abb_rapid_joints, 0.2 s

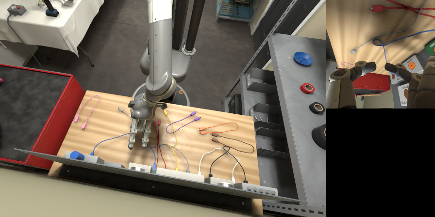R joints -1 4 18 122 -52 62 -5, 516 22 973, 25 -38 -89, 88 48 4, 20, tips 0 -23 158, 30 125 157, 0 21 160, -30 125 157. Torso joints 645. Base. Camera 760 216 1666, -45 -11 -89, -30 95 3
MoveAbsJ [-0.8,3.9,18.0,121.6,-51.9,62.2,-5.1], vmax, fine, tool0;
g_MoveTo 20.1;
Set_thumb [0.0,-22.9,157.6];
Set_index [30.3,124.9,156.8];
Set_middle [0.0,20.5,160.1];
Set_ring [-30.3,124.9,156.8];
Set_torso [644.8];
Set_base [0.0,0.0,0.0];

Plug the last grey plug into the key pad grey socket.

MoveAbsJ [-0.1,5.6,16.0,120.2,-52.8,69.7,3.5], vmax, fine, tool0;
g_MoveTo 20.0;
Set_thumb [0.0,-22.8,157.6];
Set_index [30.3,124.7,157.0];
Set_middle [0.0,20.6,159.9];
Set_ring [-30.3,124.9,157.0];
Set_base [0.2,0.0,0.0];
